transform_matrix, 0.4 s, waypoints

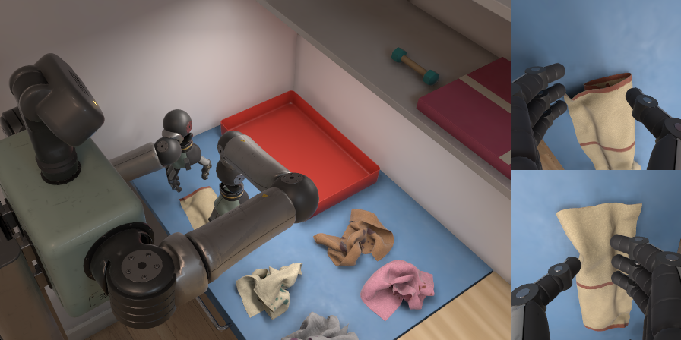R 450 67 74, 0 1 -100, -100 8 0, 33, tips 0 -26 145, 23 24 147, 0 25 146, -23 24 147. L 457 298 65, 9 1 -100, 93 -37 8, 65, tips 0 42 145, 23 -40 147, 0 -41 147, -23 -40 147. Base. Camera -92 -763 1349, 41 55 -73, 81 -59 1
right matrix: -0.079 -0.997 -0.003 0.450 -0.997 0.079 0.015 0.067 -0.015 0.004 -1.000 0.074; gripper: 0.033; thumb: 0.000 -0.026 0.145; index: 0.023 0.024 0.147; middle: 0.000 0.025 0.146; ring: -0.023 0.024 0.147
left matrix: 0.364 0.927 0.092 0.457 0.931 -0.366 0.008 0.298 0.041 0.083 -0.996 0.065; gripper: 0.065; thumb: 0.000 0.042 0.145; index: 0.023 -0.040 0.147; middle: 0.000 -0.041 0.147; ring: -0.023 -0.040 0.147
base: 0.000 0.000 0.000

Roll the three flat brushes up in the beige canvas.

right matrix: -0.087 -0.996 -0.009 0.450 -0.996 0.087 0.007 0.065 -0.006 0.009 -1.000 0.077
left matrix: 0.364 0.927 0.092 0.457 0.931 -0.366 0.008 0.298 0.041 0.082 -0.996 0.064; gripper: 0.066; thumb: 0.000 0.043 0.145
